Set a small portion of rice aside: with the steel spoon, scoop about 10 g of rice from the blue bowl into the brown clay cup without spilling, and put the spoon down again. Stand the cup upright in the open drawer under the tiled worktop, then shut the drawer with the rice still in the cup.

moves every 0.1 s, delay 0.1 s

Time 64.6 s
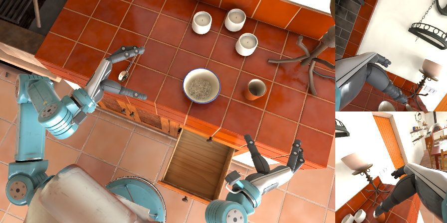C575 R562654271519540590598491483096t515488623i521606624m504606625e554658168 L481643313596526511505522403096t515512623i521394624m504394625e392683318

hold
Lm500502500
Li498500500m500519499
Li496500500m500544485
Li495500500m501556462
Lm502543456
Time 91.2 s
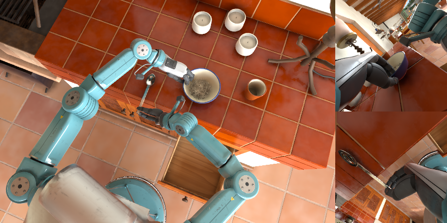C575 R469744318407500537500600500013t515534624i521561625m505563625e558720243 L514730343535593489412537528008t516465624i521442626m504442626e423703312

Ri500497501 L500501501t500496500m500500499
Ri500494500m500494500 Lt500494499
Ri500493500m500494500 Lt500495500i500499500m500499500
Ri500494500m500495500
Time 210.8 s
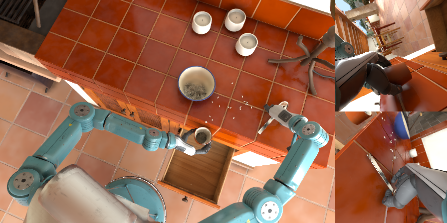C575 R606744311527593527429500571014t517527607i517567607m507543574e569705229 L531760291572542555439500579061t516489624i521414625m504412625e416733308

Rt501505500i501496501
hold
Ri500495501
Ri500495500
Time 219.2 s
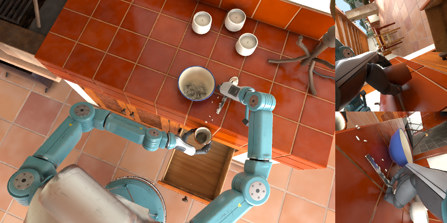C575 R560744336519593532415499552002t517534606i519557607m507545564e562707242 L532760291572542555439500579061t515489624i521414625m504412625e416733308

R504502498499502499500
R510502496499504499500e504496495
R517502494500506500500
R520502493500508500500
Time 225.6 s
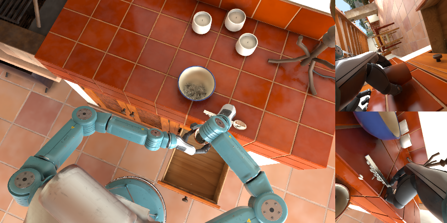C575 R558744305534593484545499589002t517534606i519557608m507545564e570696228 L533769293572542555439500579061t515489625i521414625m504413625e416738306

hold
R500502499
hold
hold
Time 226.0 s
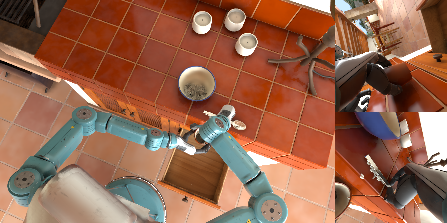C575 R558744304534593484545499589002t517534606i519557608m507545564e570696228 L533769293572542555439500579061t515489625i521414625m504413625e416738306

R504502499499500500500 L504502498
R509502499499501500500 L508504497
R513502498 L511506496
R515502496 L510507496
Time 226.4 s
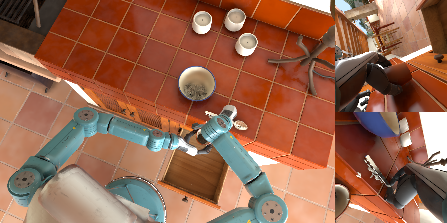C575 R561744304533593483546500589002t517534606i519557608m507545564e570696226 L535770291572542555439500579061t515489625i521414625m504413625e418738304

R516502494 L509506496
R515502493 L508505497t502483498
R513502494 L505503498
R510502496
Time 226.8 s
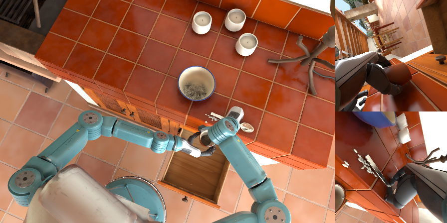C575 R566744302533593483546500589002t517534606i519557608m507545564e571697223 L539772290572542555439500579061t516489625i521414625m504413625e421739302

R506502497
R502502498500498500500
R498502495500483500500
R495502491499467500500
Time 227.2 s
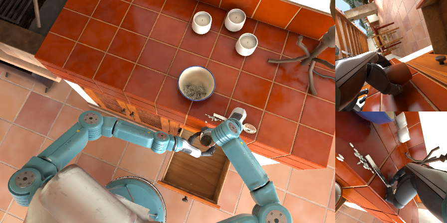C575 R568744301534593485542499591002t517534606i519557608m507545564e572697221 L539772290572542555439500579061t516489625i521414625m504413625e422740301

R491502489499460500500
R489502492500461500500e505500466 Lt499483498
R492502496500475501500
R497502498500490501500
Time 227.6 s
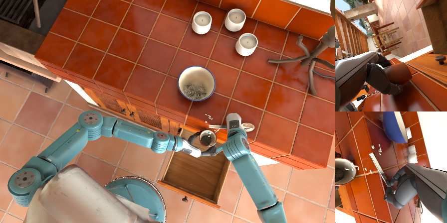C575 R564744299538593503491500600002t518534607i519557608m507545564e575698206 L539772290572542555439500579061t516489625i521414625m504413625e421739301

hold
hold
hold
hold
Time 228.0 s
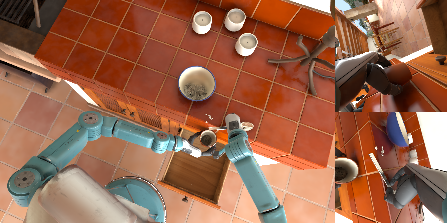C575 R564744299537593505487500599002t518534607i519557608m507545564e575698204 L539772290572542555439500579061t515489625i521414625m504413625e421739301

hold
hold
R505502499500504500500 L498500501
R510502499500509500500 L495500503
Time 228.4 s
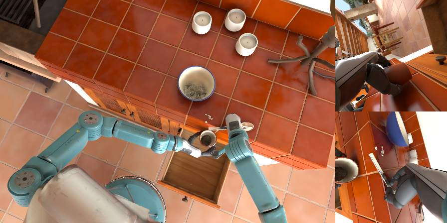C575 R564744299537593505488500599002t518534607i519557608m507545564e575698204 L539772290572542555439500579061t515489625i521414625m504413625e421739301

R513502500499513500500 L493500503
R513502501499516499500 L493500503
R510501502500518499500 L493500503
R506501503500519500500 L493500503
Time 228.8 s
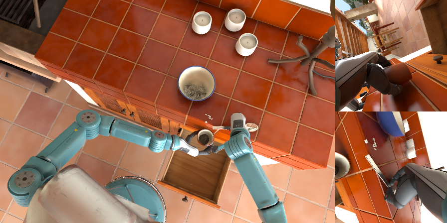C575 R569744298537593496512500599002t517534607i519556607m507545564e575698208 L535772291572542555439500579061t515489625i521414625m504413625e418740303

R504501504500519500500 L493500503
R503502504500518499500 L493500503
R503502504500518499500 L493500503
R502502504500518500500 L494500503
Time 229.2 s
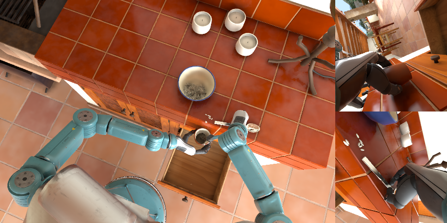C575 R571744300535593486538500593002t516534607i519556607m507545564e573698216 L532772293572542555439500579061t515489625i521414625m504413625e415740304

R499502505500515500500e495496518
R494502505499510500500 L499500501
R488502506
R483502507
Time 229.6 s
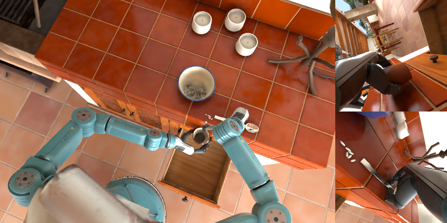C575 R568744302532593481551500586002t516534607i519556607m507545564e571697223 L531772293572542555439500579061t515489625i521414625m504413625e414740305

R481502507500499500500
R481502506500498500500
R484502505
R488502504500499500500
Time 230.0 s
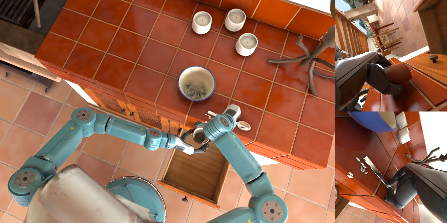C575 R562744304532593482550500587002t517534607i519556608m507545564e570697227 L531772293572542555439500579061t515489625i521414625m504413625e414740305

R493502503
R496502500500496500500
R496502495499481500500
R494502491499465500500
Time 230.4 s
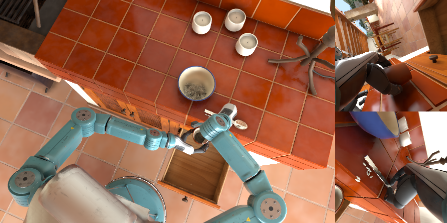C575 R559744305534593484545499589002t517534606i519557608m507545564e569697229 L531772293572542555439500579061t515489625i521414625m504413625e414740305

R491502489500457500500e514501456
R489502490500458500500
R492502494500472500500
L500500500
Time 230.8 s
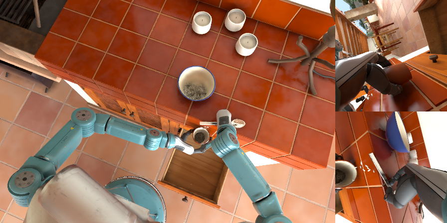C575 R555744302538592505487500599002t518534607i519557608m507545564e574698211 L531772293572542555439500579061t515489625i521414625m504413625e414740305

hold
hold
hold
hold
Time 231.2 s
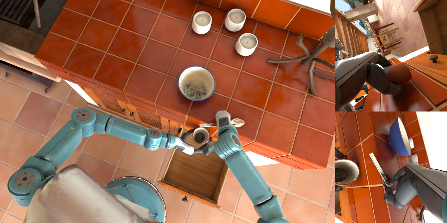C575 R555744302537593506486499599002t518534607i519557608m507545564e574698211 L531772293572542555439500579061t515489625i521414625m504413625e414740305

hold
hold
R504502501
R510502502
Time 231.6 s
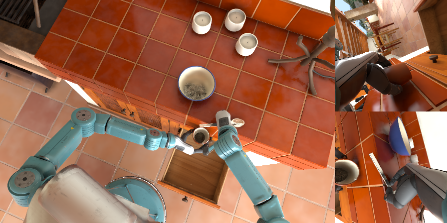C575 R555744302537593506486500599002t518534607i519557608m507545564e574698211 L531772293572542555439500579061t515489625i521414625m504413625e414740305

R517502504 L500500500
R522502506
R524502506
R526502505500499500500
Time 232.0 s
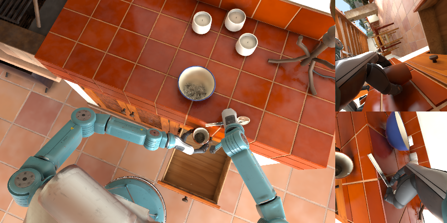C575 R562744304537593506486500599002t517534607i519557608m507545564e574698210 L531772293572542555439500579061t515489625i521414625m504413625e414740305

R528502503
R530502502500499500500 L500499500
R531502501500498500500 L499495498
R531502500 L499490496
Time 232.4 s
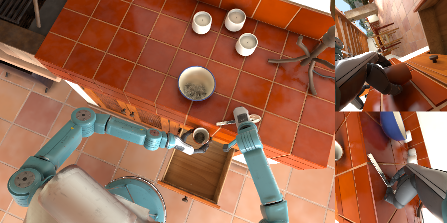C575 R575744306537593507483500599002t517534607i519557608m507545564e575699208 L531772293572542555439500579061t515489625i521414625m504413625e414739305

R531502500499498500500 L498485494
R531502500 L498481493
R531502500500498500500e500498499 L499478495
R531502500 L500474497
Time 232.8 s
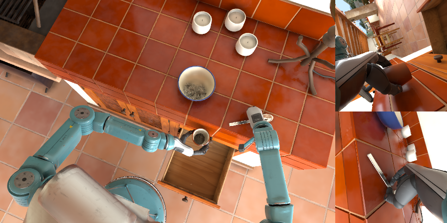C575 R586744306536593507481500598002t517534607i519556607m507545564e575699207 L530765291572542555439500579061t515489625i521414625m504413625e414737306

R528502500500498499500 L500470498
R524502500 L501467498
R518502500 L502465498
R513502500500499500500t500502499 L502465498
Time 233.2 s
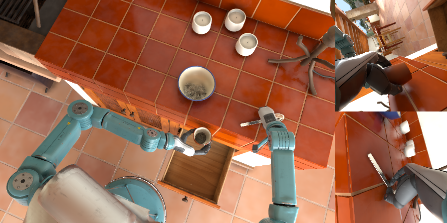C575 R597744306536593508479500598002t517534607i519556608m507545564e575699208 L530750290572542555439500579061t515489625i521414625m504413625e416727310

R508502500t500501500i500499500 L501465499
Rt500499500i500501500 L501465499
Rt500498500i500502500 L502465500
Rt500497500i500503500 L503467500t499483498m501505500
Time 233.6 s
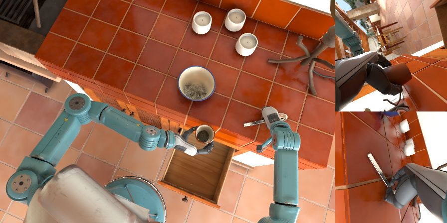C575 R599744306536593508478500598002t517533606i519557607m507545564e575699209 L531737289572542555439500579061t515489625i521414625m504413625e417719312

Rt500497500i500504500 L507475506
Rt500493502i499508501m500500502 L513483513
Rt500491500i498513501m500499505 L519491519
R500500500t499490500i497513501m500500506 L523497523
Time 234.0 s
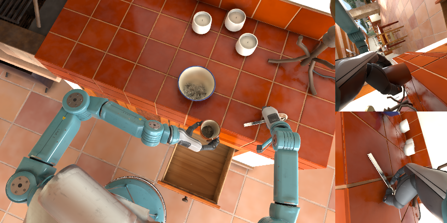C575 R599744306536593508478500598009t517529606i519562607m507545565e575699209 L535727293572542555439500579061t514489624i522414625m505412625e420710313

R501495499t500492500i498510500m500500506 L524500525e515481495
R500489500t500498500m500500505 L523501524e516480493
R500484500t500503500i500499500m500499504 L520500521e515483492
R500480500t500504500i500496500 L517500518e514490492
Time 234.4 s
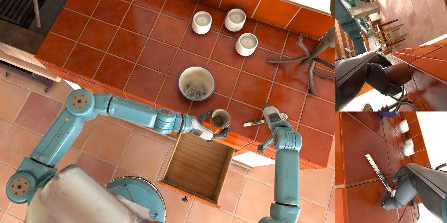C575 R599741306536593508478500598023t517521606i516574607m507544572e575699209 L545728303572542555439500579061t514489624i522414625m505412625e426702311

R500475500i501495500 L512502513e510499494
R500469501t500502500 L507504508t502484498e506505497
R499465500 L503506503e503507498
R499466500 L501509501
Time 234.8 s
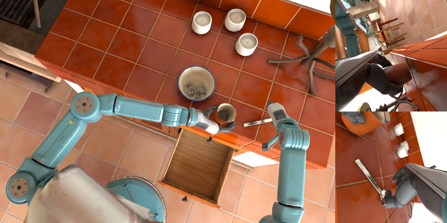C575 R599728306536593508478500598016t517525606i517569607m507543574e574694210 L550729307572542555439500579061t515489624i522414625m505412625e431701308

R500473500 L500509500
R500483500 L500509500
R500491500 L500506501
L500502500
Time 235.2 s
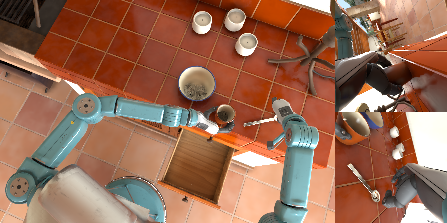C575 R599720305536593508478500598015t517525606i517569607m507543574e574691211 L550732307572542555439500579061t515489624i521414625m505412625e431704308

hold
hold
hold
hold
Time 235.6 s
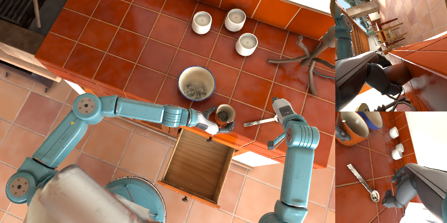C575 R599719305536593508478500598015t517525606i517569607m507543574e574691211 L550732307572542555439500579061t515489624i521414625m505412625e431704308

Rt500499501i499501502m499500501
Rt501494509i499508511m499501512
Rt502481516i500522517m498511532
Rt500470516i501529514m498540547
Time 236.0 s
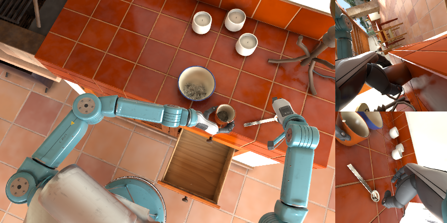C575 R599720305536593508478500598027t518519615i516578619m506544587e574691211 L550732307572542555439500579061t515489624i521414625m505412625e431704308

Rt500471508i504524506m498559538
Rt499481501i504513501m500552519
Rt498492499i503506500m500526503
Rt498495499i502504499m500511499
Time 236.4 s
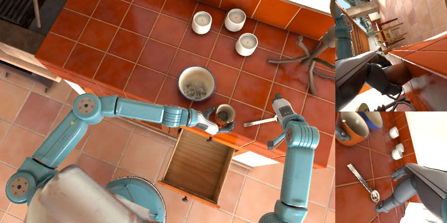C575 R599720305536593508478500598096t517490623i520604625m504602626e574691211 L550732307572542555439500579061t515489624i521414625m505412625e431704308

Rm500504500
L500501500t501491500i500506500m500503500
Lt500499500i500501500m500501500
Lt500501500i500499500m500499500
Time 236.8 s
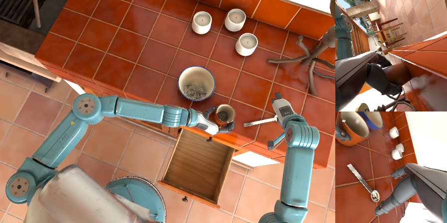C575 R599720305536593508478500598096t516488623i521603625m504606625e574691211 L550732307572542555439500579062t515490624i521414625m505412625e431704308

Lt500501500i500498500m500498500
Lt500502500i500498500m500497500
Lt500502500i500497500m500497500
Lt500510500i500493500m500492500
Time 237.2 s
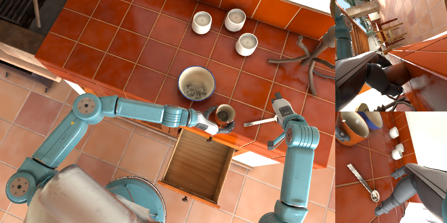C575 R599720305536593508478500598096t516488623i521603625m504606625e574692211 L550733307572542555439500579067t515492624i521411625m505409625e431704308

Lt500514500i500488500m500488500
Lt500514500i500489500m500489500
Li500494500m500494500
Lm500499500
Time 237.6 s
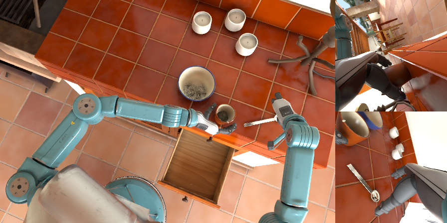C575 R599720305536593508478500598096t516488623i521603625m504606625e574691211 L550733307572542555439500579095t515507624i521398625m505397626e431704308

hold
hold
hold
hold
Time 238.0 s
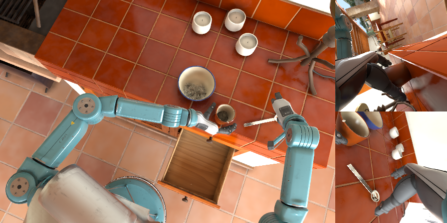C575 R599720305536593508478500598096t516488623i521603625m504606625e574691211 L550733307572542555439500579095t515508624i521398626m505398626e431704308

hold
hold
hold
hold
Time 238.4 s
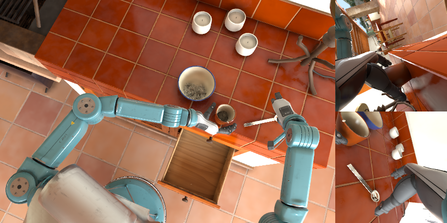C575 R599720305536593508478500598096t516488623i521604625m504606625e574691211 L550733307572542555439500579095t515508624i521398626m505398626e431704308

hold
L497499498
L492495494
L486492489
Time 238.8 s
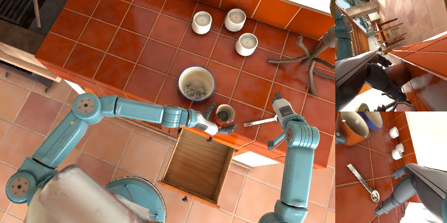C575 R599720305536593508478500598096t516488623i521604625m504606625e574691211 L549732307572542555439500579095t515508624i521398626m505398626e430704308

L482489485
L479487484
L477486485
R498499500500499500500 L474486490
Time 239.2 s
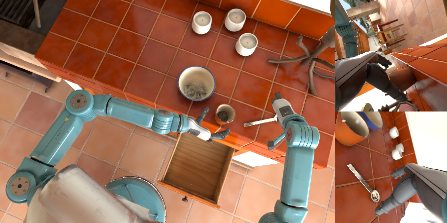C575 R599720305536593508478500598096t516488623i521604625m504606625e574691211 L541727301572542555439500579095t515508624i521398626m505398626e424706312

R494497500500497499500 L468485497
R489494500499493499500 L461482503
R483491500498489498500 L456480507
R477490500498486498500 L453479509
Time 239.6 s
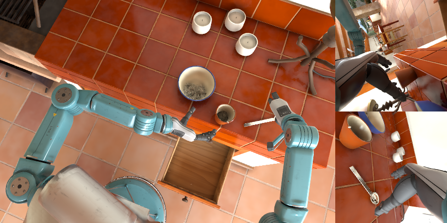C575 R596718306537592510471501596096t516488623i521604625m504606625e574691211 L526720300572542555439500579095t515508624i521398626m505398626e413705317

R473488499498484498500e499492500 L452479510
R472488499497483498500e498491501 L452479510
R472488499497482497500e498493504 L452479509
R472491499497482497500e498496505 L452479509
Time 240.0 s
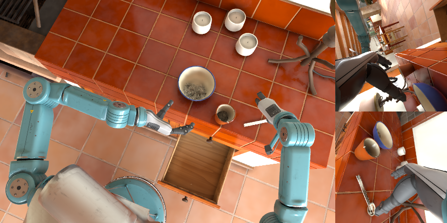C575 R583712306537591516446507584096t516488623i521604625m504606625e573688212 L503710305572542555439500579095t515508624i521398626m505398626e387696321

R472494499497482498500e498497507 L452479510
R472497499497482498500 L452478510
R473500499497483498500 L452479510
R472500500497483498500 L454479510
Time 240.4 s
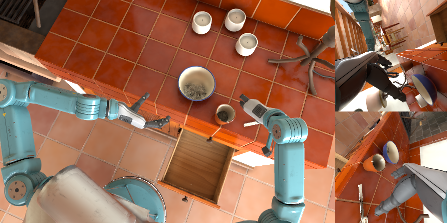C575 R571711306536591522427512567096t516488623i521604625m504606625e572687215 L482701309572542555439500579095t515508624i521398626m505398626e365690316

R472500500497483498500 L458480509
R472501499497482498500 L465484508
R473502499498482498500 L475489506
R474502499498483498500 L485493504
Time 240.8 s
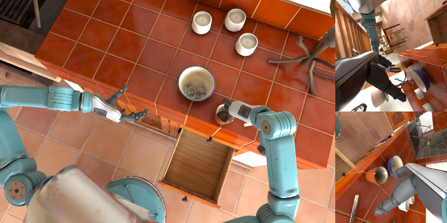C575 R560711306533591527414517548096t516488623i521604625m504606625e571687218 L468695312572542555439500579095t515508624i521398626m505398626e352690311

R476501499497485498500 L494496502
R480501500498488498500
R486501500499491499500
R492501500499495500500
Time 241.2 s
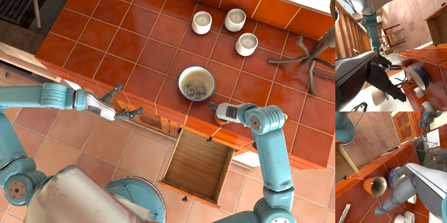C575 R551711306529590531406521528096t516488623i521604625m504606625e570687222 L465694313572542555439500579095t515508624i521398626m505398626e349691309

R497500500499498500500
hold
hold
R500508501e501499498
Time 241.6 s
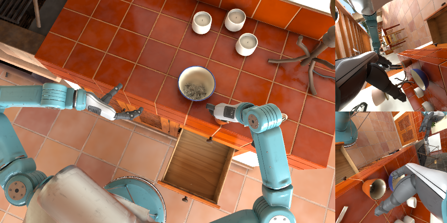C575 R549711306528591531406521525096t516488623i521604625m504606625e570687223 L466693313572542555439500579095t515508624i521398626m505398626e349691309

R501517502 Le499499500
R502522502
R503523502
R502525502
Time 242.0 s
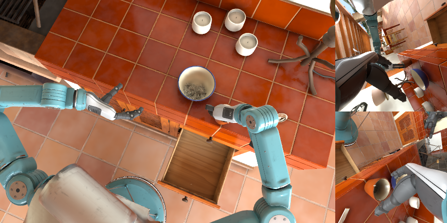C575 R550718307529591531406521525096t516488623i521604625m504606625e570688222 L466693313572542555439500579095t515508624i521398626m505398626e349690309

R502526503
R502522503
R501517502
R500510501
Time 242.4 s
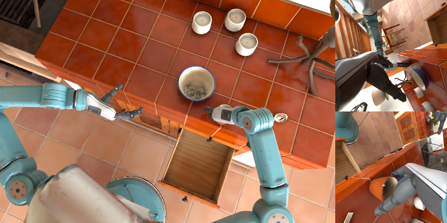C575 R551728308528591531406521525096t516488623i521604625m504606625e571693222 L466693313572542555439500579095t515508624i521398626m505398626e349690309

R500504500
hold
hold
Rt499508502i500498501m500498500
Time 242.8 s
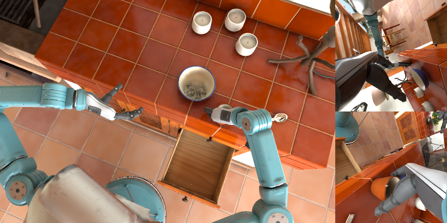C575 R551730308528591531406521525096t516488623i521604625m504606625e571694222 L466693313572542555439500579095t515508624i521398626m505398626e349690309

Rt499510502i500495501m500495500
hold
Rt500506500i500495500m500495500
Rt500498500i500496500m500495500
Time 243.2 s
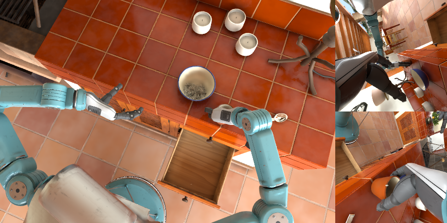C575 R551730308528591531406521525089t515496625i521599626m504602625e571694222 L466693313572542555439500579095t515508624i521398626m505398626e349690309

Rm500495500
Rt500497500i500496500m500495500
Rm500495500
Rt500499500i500497500m500495500
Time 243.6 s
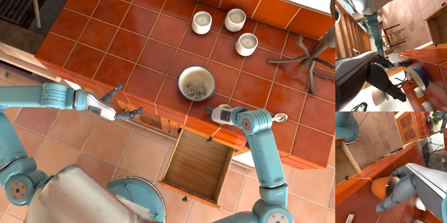C575 R551730308528591531406521525085t515494625i521593626m504595625e571694222 L466693313572542555439500579095t515508624i521398626m505398626e349690309

Rt500499500i500497500m500495500
Ri500497500m500495500
Ri500497500m500495500
Rt500499500i500497500m500495500
